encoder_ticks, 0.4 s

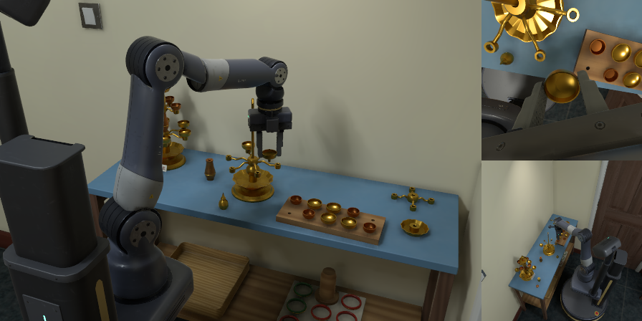R joints 29 21 79 0 80 -57, 435 -209 184, 0 -1 -100, 46 -89 1, 41. Torso joints 329. Base. Camera -704 -574 774, 83 33 -46, 36 -93 -1
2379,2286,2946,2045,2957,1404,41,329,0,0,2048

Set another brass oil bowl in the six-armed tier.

2316,2291,2970,2049,2932,1484,31,329,0,0,2048
